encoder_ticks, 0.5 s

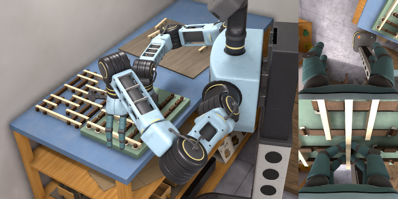R joints 74 23 -82 112 -103 96 16, 368 -14 853, 0 0 -100, -33 -94 0, 5, tips 19 -10 130, 19 11 130, -19 10 130, -19 -11 130. L joints 140 79 -106 119 -64 114 -46, 342 330 1086, 0 0 -100, 0 -100 0, 112, tips 19 65 131, 19 -65 131, -19 -65 131, -19 65 131. Torso joints 626. Base. Camera -12 1232 1911, 23 -77 -60, -97 -24 -6
2888,2309,1114,3322,873,3146,2235,5,19,-10,130,19,11,130,-19,10,130,-19,-11,130,3644,2946,845,3399,1317,3351,1527,112,19,65,131,19,-65,131,-19,-65,131,-19,65,131,626,0,0,2048

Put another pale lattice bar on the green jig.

2875,2311,1099,3318,855,3131,2231,0,19,-4,128,19,1,126,-19,1,126,-19,-2,126,3643,2945,845,3399,1317,3350,1527,112,19,65,131,19,-65,131,-19,-65,131,-19,65,131,626,0,0,2048
